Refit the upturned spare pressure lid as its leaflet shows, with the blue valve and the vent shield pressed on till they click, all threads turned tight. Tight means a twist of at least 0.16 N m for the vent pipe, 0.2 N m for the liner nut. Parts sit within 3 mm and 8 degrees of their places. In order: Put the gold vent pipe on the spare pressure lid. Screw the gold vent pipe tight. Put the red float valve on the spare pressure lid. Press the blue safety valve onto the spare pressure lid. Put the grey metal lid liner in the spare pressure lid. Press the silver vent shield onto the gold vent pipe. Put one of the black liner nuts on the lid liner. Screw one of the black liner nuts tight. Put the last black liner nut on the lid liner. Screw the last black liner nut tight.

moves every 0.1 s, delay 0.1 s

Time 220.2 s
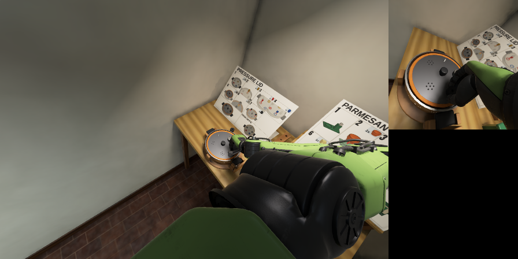C555 R555677342500600500504500600018t515529624i524562625m506562625r490541559e608591283 E463554

R500500502499549500500t503516496r500501498
R501500502499549500500
R501500501499550500500
R501500501500550498500r499501499
R500500501501546497500
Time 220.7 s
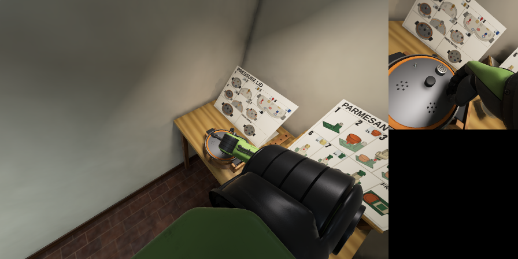C555 R555677342499600500582501558018t514529624i524562625m505562625r490542556e589617277 E463554

R500500501501529497500
hold
Rt504514496i498489497
hold
Rt503511497i499492498m500494498
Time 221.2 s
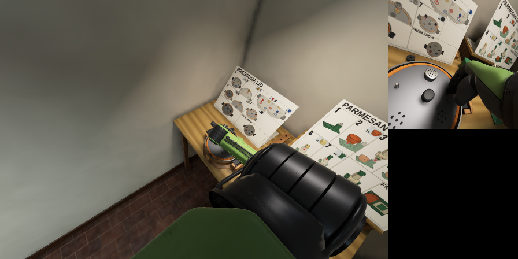C555 R555677342501600501598498518018t514530624i524563625m505563625r489543556e578624282 E463554

Rt501504499i500498499m500498499
R501500501500497500500t500499500i500501500m500501500
R502500502500480501500t500499500i500503500m500503500
R501500502499462502500t500498500i500504500m500504500
R501500500499453501500t500497500i500505500m500504500
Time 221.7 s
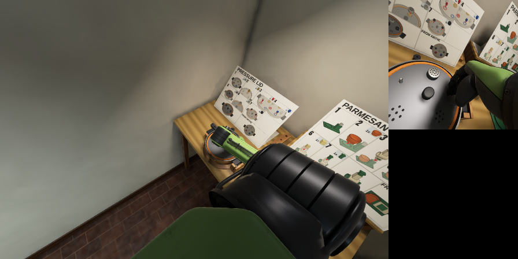C555 R555677343500600500593500536023t514526624i524565626m505565625r489543556e581622280 E463554

R500500499500450500500t500496500i499505500m500505500r500498504
R499501498501450500500t500497500m501503500r500499505
R499501499501450500500r500500506
R499500499501450500500t501500500r501499506
R499500500499450500500
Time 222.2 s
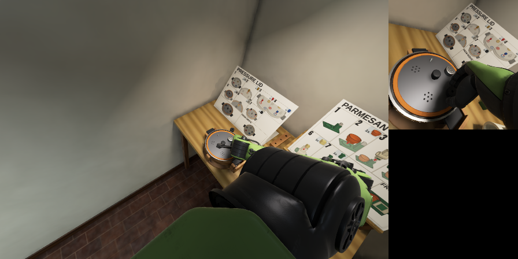C555 R555677343500600501530499595033t515522625i523570626m506570625r489542562e602603278 E463554

R499500500498450500500t500501500r500499503
R499500500497450500500
R499501500498449500500r500500501
R500500499499453501500
R501499499500470501500
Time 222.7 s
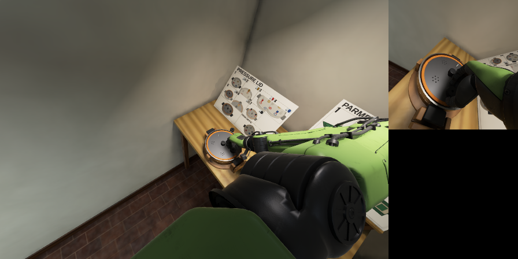C555 R555678342501600499443502582032t515523625i523570626m506570625r490540566e610576294 E463554

hold
hold
hold
R500500500t500506500i500495500m500495500
hold
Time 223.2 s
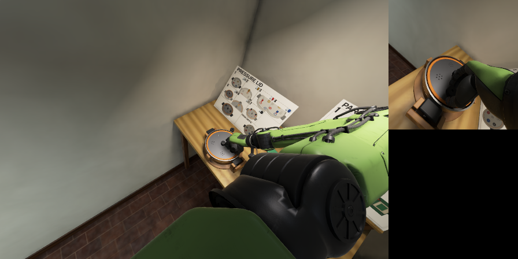C555 R555677342501600499429501571032t515523625i523570626m506570625r490540566e609572299 E463554

Rt500505500i500494500m500495500
Rt500500499i500494500m500495500
Rt500500499i500494500m500495500
Ri500499500m500495500
Rt500504499i500497498m500499499
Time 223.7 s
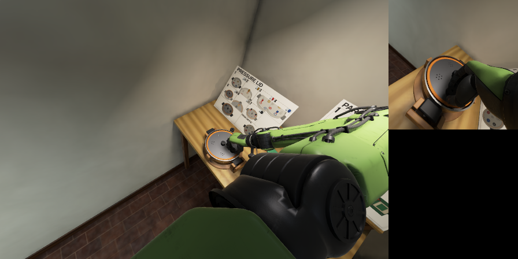C555 R555677342501600499429501571021t515526624i524563626m506562626r490540566e609572299 E463554

Rt501511498i499494498m500498498r500500498
R500500499t501513498i499493498m500497498r500500497
Rm500496498r500500497
R499501500500511500500r500500497
R499501501499530499500t501510497i499492498r500500497
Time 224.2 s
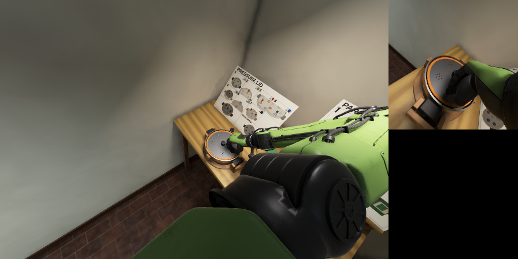C555 R555677342501600499430501572019t515529624i524563626m506562625r490540563e609572299 E463554

R500500500500544499500t502511497m500496499r500500497
R501500500502550500500t504514496m499495498r500501497
R500500500503551501500t504515496i498492498m499494498r500501497
R500501500502550500500
R499501501501549500500i498491497r500501498
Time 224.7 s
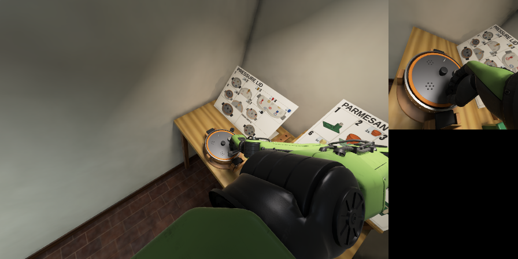C555 R555677342500600500505500600018t514529624i524562626m506561625r490541558e609588285 E463554

R499500501499549500500
R500500502499550500500
R500500502499550500500
R500500501500550499500
R500500501501549498500
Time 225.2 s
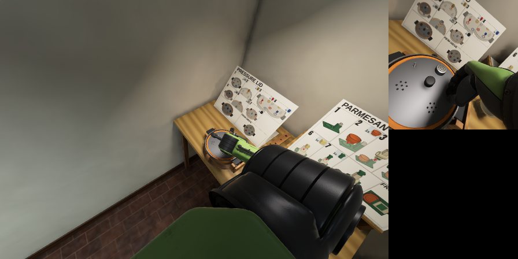C555 R555677342499600500582501558018t513529624i524562626m506561625r490542556e591615277 E463554

R499500501501539497500
R499500501501519498500t505515496r500501499
hold
hold
hold
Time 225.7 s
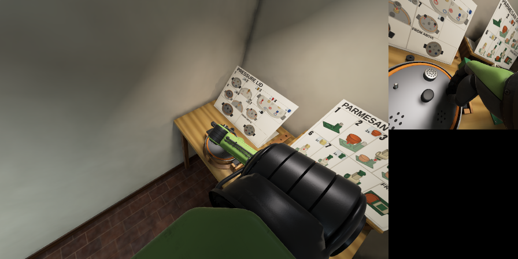C555 R555677342502600501599498517018t514530624i524563626m506561625r490543555e578624282 E463554

R500500502t502507499i499495499m500497499
R501500502500497500500t499500500i500501500m500501500
R501500502499480501500t500499500i500501500m500502500
R501500502499461502500t500498500i500503500m500503500
R501500501499452502500t501497500i500504500m500503500
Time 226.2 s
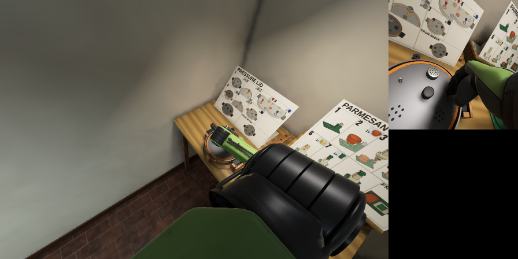C555 R555677342500600500593500536022t514527624i524564626m505564625r490543555e581622280 E463554

R500500500500450501500t500495500i500507500m500506500r500499503
R499501500501450500500t500495500i500504500r500499505
R499501500501450500500t501497500r500499505
R499500499501450500500t501500500m501501500r500499506
R500500499500450500500t500502500i500500499r500499505
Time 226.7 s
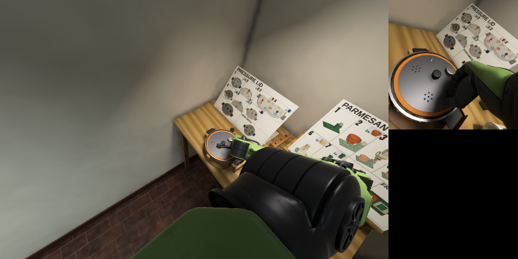C555 R555677343500600501529499596034t515521624i524571626m506570625r490542561e602603278 E463554

R500500500498450500500t500502500r500499504
R499500500497450500500
R499501500498450500500
R500500500500454501500
R501499500500471502500
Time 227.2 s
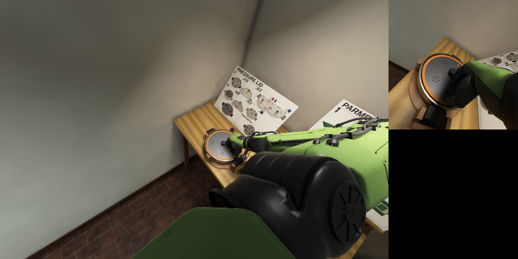C555 R555678342502600499443502582032t515523624i524570625m506570625r490541566e610576294 E463554

R501499499500489501500
hold
hold
Rt500504500i500497500m500496500
Rt500505500i500496500m500495500
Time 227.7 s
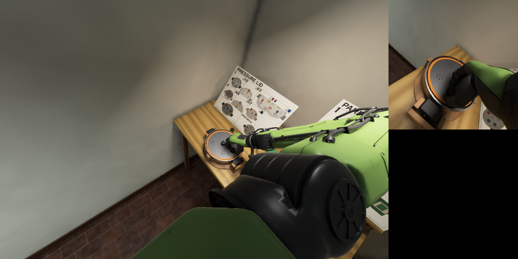C555 R555677342500600499429501571032t515524624i524570625m506570625r490541566e609572299 E463554

Rt500505500i500496500m500495500
Rt500500499i500496500m500495500
Rt500499500i500496500m500495500
Ri500496500m500498500
Ri500496500m500500499
